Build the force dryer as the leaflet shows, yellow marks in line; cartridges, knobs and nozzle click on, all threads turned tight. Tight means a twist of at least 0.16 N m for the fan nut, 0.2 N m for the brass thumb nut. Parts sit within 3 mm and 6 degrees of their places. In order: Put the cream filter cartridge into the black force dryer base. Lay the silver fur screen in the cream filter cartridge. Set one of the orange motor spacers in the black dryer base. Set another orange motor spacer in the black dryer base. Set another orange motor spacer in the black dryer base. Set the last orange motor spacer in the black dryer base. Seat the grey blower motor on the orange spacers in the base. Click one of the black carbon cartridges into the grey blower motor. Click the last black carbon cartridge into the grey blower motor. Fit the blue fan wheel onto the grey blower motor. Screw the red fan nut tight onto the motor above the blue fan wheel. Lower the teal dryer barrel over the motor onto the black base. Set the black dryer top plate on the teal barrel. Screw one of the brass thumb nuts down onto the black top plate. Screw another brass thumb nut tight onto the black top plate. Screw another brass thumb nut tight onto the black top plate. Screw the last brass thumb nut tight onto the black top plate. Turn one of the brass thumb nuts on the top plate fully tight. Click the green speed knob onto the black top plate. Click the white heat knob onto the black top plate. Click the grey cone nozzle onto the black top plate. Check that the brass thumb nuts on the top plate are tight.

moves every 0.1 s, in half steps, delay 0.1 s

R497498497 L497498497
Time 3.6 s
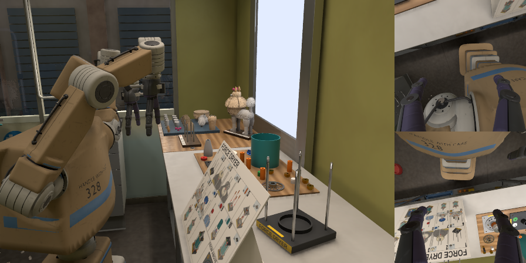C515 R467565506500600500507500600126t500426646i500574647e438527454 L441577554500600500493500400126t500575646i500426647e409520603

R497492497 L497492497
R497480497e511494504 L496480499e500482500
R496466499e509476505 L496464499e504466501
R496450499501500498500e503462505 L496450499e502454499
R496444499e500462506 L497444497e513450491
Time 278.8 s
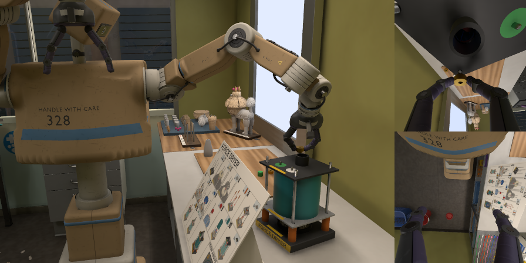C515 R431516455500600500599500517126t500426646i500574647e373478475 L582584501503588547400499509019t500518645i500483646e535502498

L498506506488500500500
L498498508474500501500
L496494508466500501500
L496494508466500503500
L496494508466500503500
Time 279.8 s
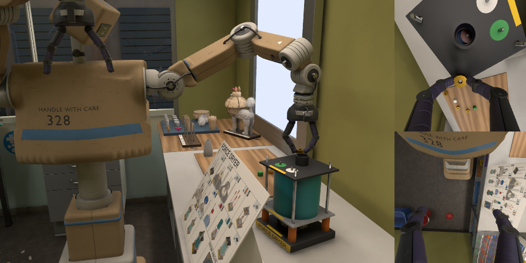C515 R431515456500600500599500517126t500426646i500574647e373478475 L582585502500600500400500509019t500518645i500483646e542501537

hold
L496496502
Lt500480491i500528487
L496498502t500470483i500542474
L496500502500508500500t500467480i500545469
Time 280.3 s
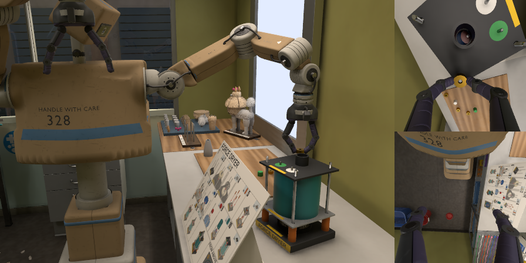C515 R431516455500600500599500517126t500426646i500574647e373478475 L582585502500600500400500509018t500518645i500483646e542501538

L496500502500546500500t500467480i500546468
L496498502500586500500
L496498502500608500500t500468481e489478482
L498498502500612500500
L496498502500616500500
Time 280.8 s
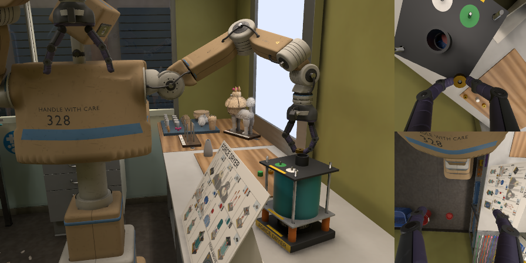C515 R431516456500600500599500517126t500426646i500574647e373478475 L582585502501600500431500572018t500517644i500483645e540497536

L496498502500614502500
L496498502500612502500
L496498502500612500500
L496498502500612500500e487482476
L496498502500614500500
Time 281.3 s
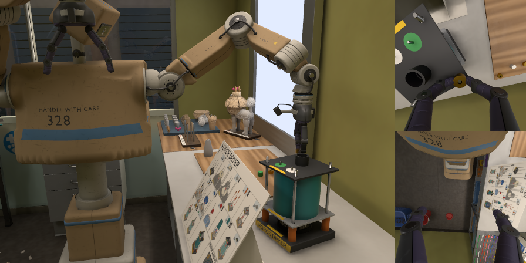C515 R431516456500600500599500517126t500426646i500574647e373478475 L582585502500600500526500596018t500517644i500483645e536492532

L496498502500614500500
L496498502500614500500
L496498502500612500500
L496498502500612500500
L496498502500612498500
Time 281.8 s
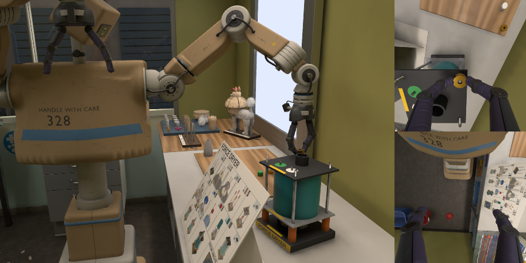C515 R431516455500600500599500517126t500426646i500574647e373478475 L583586502500600500596500527018t500517644i500483645e533488527

L494498502500612498500
L494498502500612498500e491494464
L496498502500612500500
L496498502500614500500
L496498502500612498500
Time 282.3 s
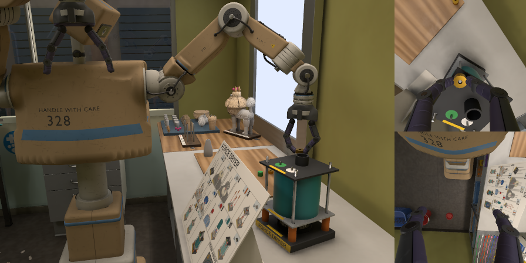C515 R431516455500600500599500517126t500426646i500574647e373478475 L582586502499600500574500433018t500517644i500483645e530486519

L496498504500614498500
L496498504500616500500
L496498504500612500500
L496498504500614498500
L496498504500614498500
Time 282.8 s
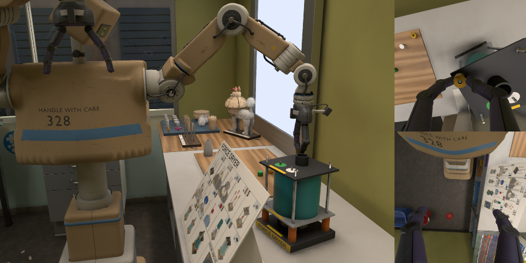C515 R431516455500600500599500517126t500426646i500574647e373478475 L582586502500600500480500402018t500517644i500483645e528485512

L496498504500612500500
L498498502500614500500
L498498502500614500500t500475488i500538479
L498498504498612500500t500491497i500514495
L498498502498604500500t500501500i500499500
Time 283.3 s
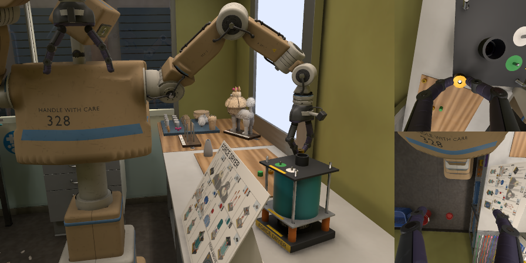C515 R431515455500600500599500517126t500426646i500574647e373478475 L582586502500600500406500466018t500517645i500482646e528487505

L496500502500568500500t500503500i500497500
L498500502500528500500t500505500i500496500
L498498502t500507500i500495500
Lt500506501i500494500
Li500496500
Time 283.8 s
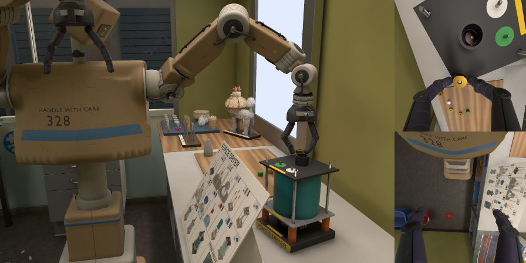C515 R431516456500600500599500517126t500426646i500574647e373478475 L582586502500600500400500496032t500525645i500476646e528489504

hold
L498496500
hold
hold
hold
L498496502500456500500
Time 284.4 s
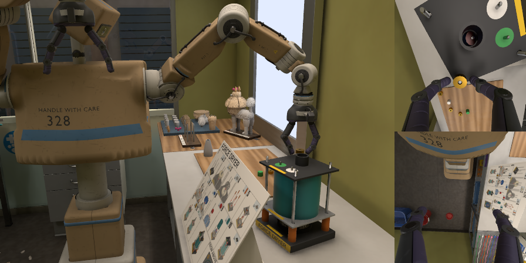C515 R431516455500600500599500517126t500426646i500574647e373478475 L582586502500600500400500495036t500526646i500474646e528489504

L498496502500412500500
L496496500500392500500
L496496502500392500500
L496494502500388498500
L498494502500390498500
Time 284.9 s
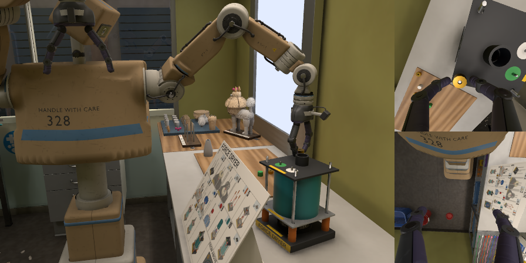C515 R431516456500600500599500517126t500426646i500574647e373478475 L582586502500600500441500419036t500526646i500474646e528486510

L498494500500388500500
L496496502500392500500
L496496502500392500500
L498496502500392500500
L498496502500390500500
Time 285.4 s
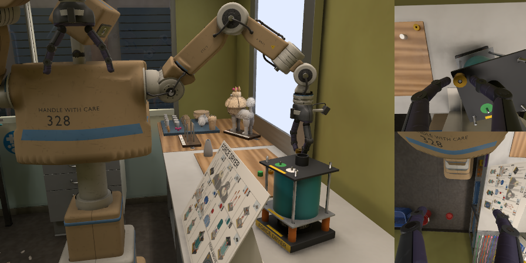C515 R431516455500600500599500517126t500426646i500574647e373478475 L582585502500600500536500407036t500526646i500474646e530485518

L496496502500390500500
L496496502500390500500
L496496502502390500500
L498496502502390500500
L498496500500392500500
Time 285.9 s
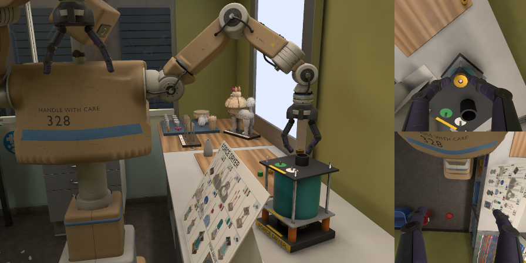C515 R431516455500600500599500517126t500426646i500574647e373478475 L582585502500600500598500480036t500526646i500474646e532487524

L498498502500392500500
L498498502500390500500
L496496502500392500500e512514512
L496496500500390500500t500496500i500504500
L496496502500390500500
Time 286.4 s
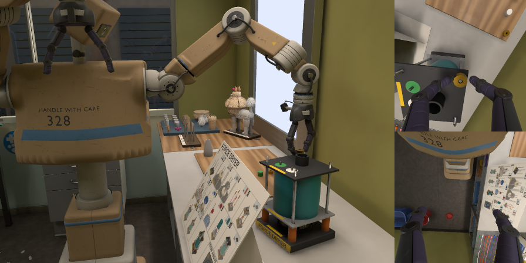C515 R431516455500600500599500517126t500426646i500574647e373478475 L582585502500600500571500571035t500526646i500474646e535490530

L498498502500388500500t500496500
L498498502500390500500t500496500i500504500
L496498502500398500500t500496501i500504501
L496496502500436500500t500501500
L496496502500476500500t500502500i500504500
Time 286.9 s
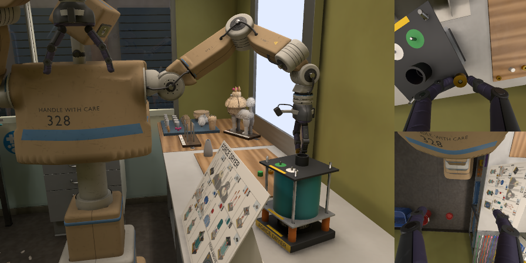C515 R431516456500600500599500517126t500426646i500574647e373478475 L582585502500600500491500600024t500520646i500480647e538495534

Li500505500
Lt500499500i500502499
Lt500485495i500520491
Lt500472487i500537478
Lt500465480i500547466
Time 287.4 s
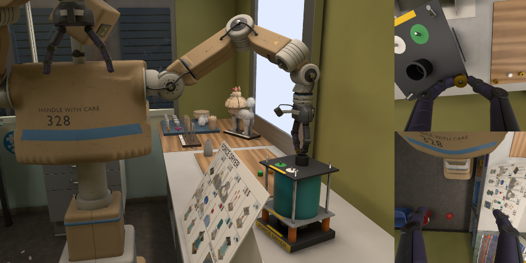C515 R431516455500600500599500517126t500426646i500574647e373478475 L582585502500600500489500599019t500519645i500483646e538495534

L496496504t500467481
Li500547467
hold
hold
L498494504500544500500
L498496504500586500500e489482476
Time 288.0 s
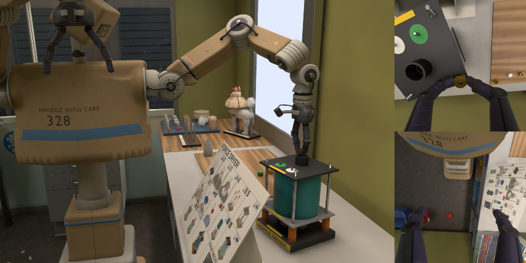C515 R431516455500600500599500517126t500426646i500574647e373478475 L582586502500600500492500600018t500517645i500483646e538494534

L496496502502606500500
L496494502502610498500
L498496504500608500500
L498496504500608500500
L496494502500608500500
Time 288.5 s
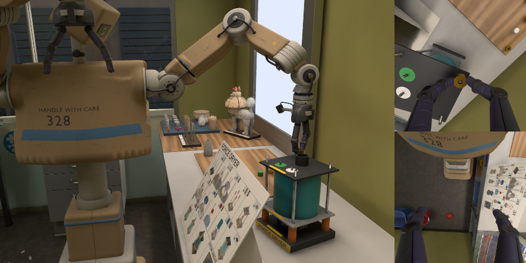C515 R431516455500600500599500517126t500426646i500574647e373478475 L582586502500600500577500564018t500517644i500483646e535489529

L496494502500608500500
L498496502500608500500
L496496502500608498500
L496494502498608498500
L496494502500608500500
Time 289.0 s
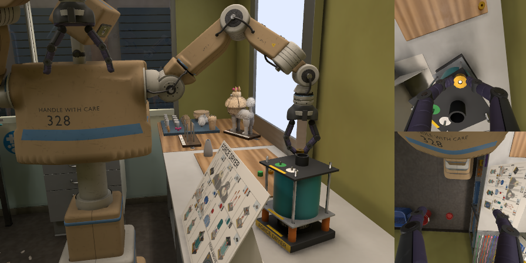C515 R431516455500600500599500517126t500426646i500574647e373478475 L582586502500600500596500472018t500518645i500483646e532486524

L496496502500608500500
L496496502500608500500
L496494502498608500500
L496494502500608500500e495500468
L496496502500610500500
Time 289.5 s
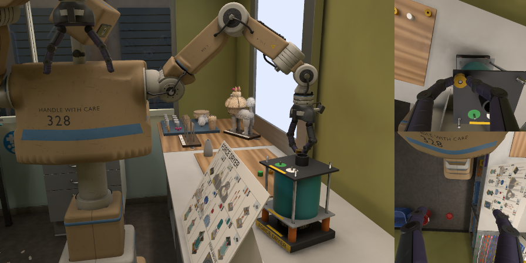C515 R431516455500600500599500517126t500426646i500574647e373478475 L582586502500600500530500405018t500518645i500483646e529485517

L496496502500608500500
L496494504498608500500
L496496504498606500500
L496496504500608500500
L496494502500608500500
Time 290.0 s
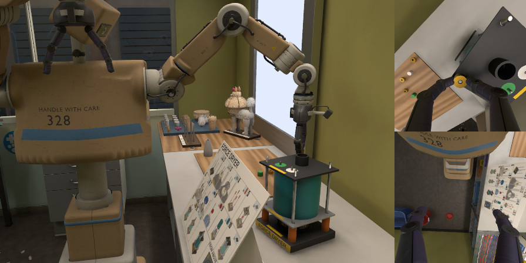C515 R431516455500600500599500517126t500426646i500574647e373478475 L582586502500600500438500422018t500517645i500483646e528486510

L496496502500608500500
L496496504498608500500t500475488i500538478
L496494504500608500500t500491497i500515495
L496496504500602500500t500501500i500499500e504512488
L496496504500564500500t500503500i500497500
